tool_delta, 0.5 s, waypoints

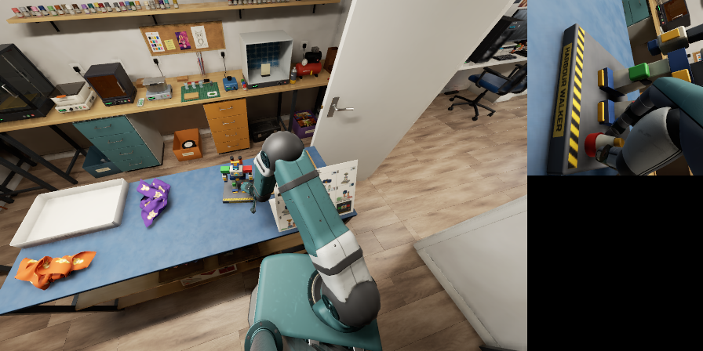R -67 829 505, 19 92 33, -81 -4 59, 3, tips 15 34 123, 16 59 125, 7 45 63. Base. Head 7 53. Camera 1686, 0 80 60, 100 0 0

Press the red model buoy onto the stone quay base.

R498500497501500499497t503522492i505476489m500499500 B500500500 E500500
